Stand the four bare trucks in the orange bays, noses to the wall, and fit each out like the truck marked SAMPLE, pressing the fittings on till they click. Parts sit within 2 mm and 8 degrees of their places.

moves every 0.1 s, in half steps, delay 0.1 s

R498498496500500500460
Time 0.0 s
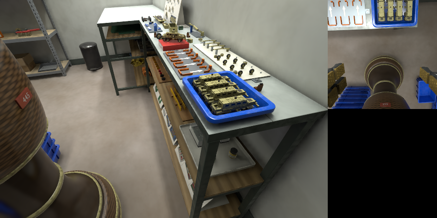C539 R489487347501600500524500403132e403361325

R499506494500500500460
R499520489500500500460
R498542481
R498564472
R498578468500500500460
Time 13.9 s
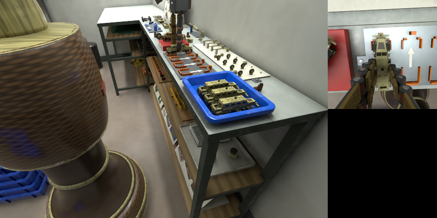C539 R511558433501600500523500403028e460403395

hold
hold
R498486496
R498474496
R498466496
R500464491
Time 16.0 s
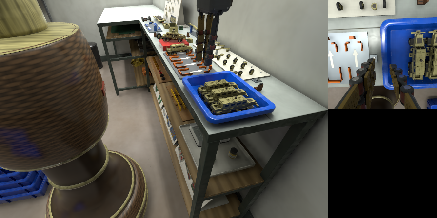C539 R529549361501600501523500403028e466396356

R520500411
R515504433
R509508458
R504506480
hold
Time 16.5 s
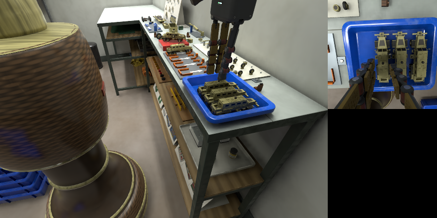C539 R533551346501600500523500403028e469398349

hold
hold
hold
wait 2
R499496503
hold
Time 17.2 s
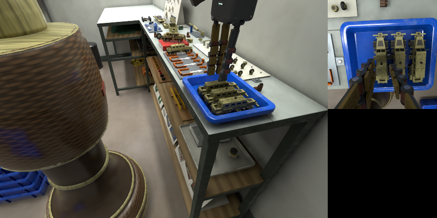C539 R533551346501600500523499403028e469398349

hold
hold
R496516500
R496532500
R496536502
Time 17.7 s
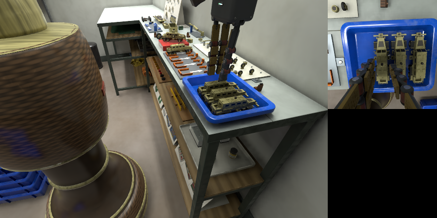C539 R533554346501600500523499403028e471401349

R500526500
R497512499
R497502499
hold
R498496501500500500489
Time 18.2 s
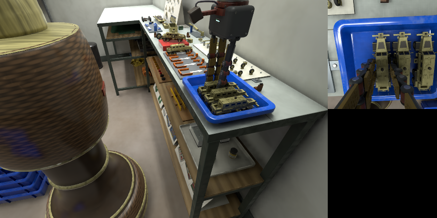C539 R533559346501600500523499403028e473403349

hold
hold
hold
hold
hold
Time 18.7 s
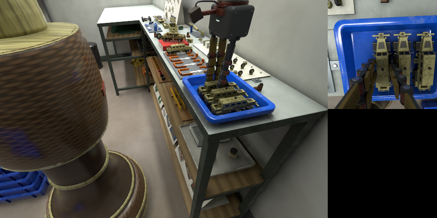C539 R533559346501600500523499403022e473403349

hold
hold
hold
hold
R497484499
R498470501
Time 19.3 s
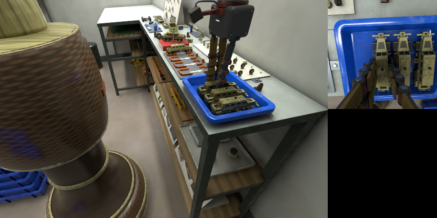C539 R533558346501600500523499403022e473402349

R498452505
R493442514
R487456542
R480480574
R474494594
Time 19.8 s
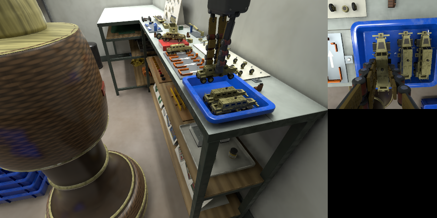C539 R531548353501600500523499403022e466396351

R473496601
R471496602
R469498603
R471496602
R471496602
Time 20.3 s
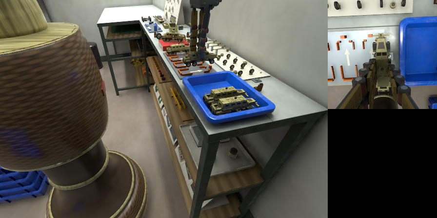C539 R523548384501600499523498403022e461395368

R473496601
R473498601
R474502599
R475508592
R481518567
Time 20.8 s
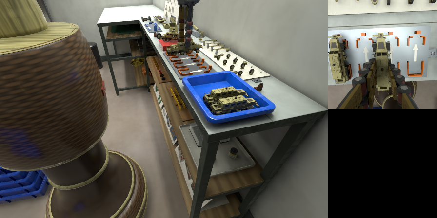C539 R515549411501600499523499403022e458396382

R489522538
R495514513
hold
hold
R499496498
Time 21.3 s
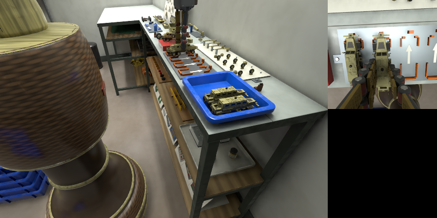C539 R514553416501600500523500403022e460399385

hold
hold
hold
R500496496
hold
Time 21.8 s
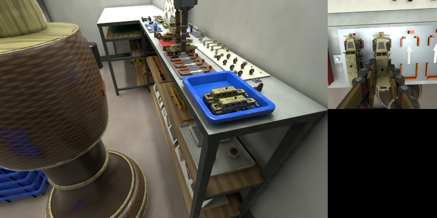C539 R514553417501600500523500403022e460399385

hold
hold
R499508498
R499516498
R499518498502500499500
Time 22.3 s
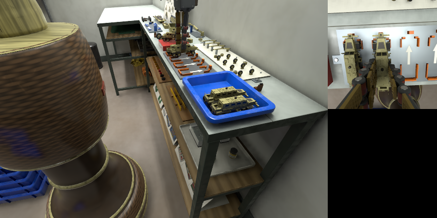C539 R514554416501600500523500403022e460399386

R499514498
R496510497
R497506499
R499502498
hold
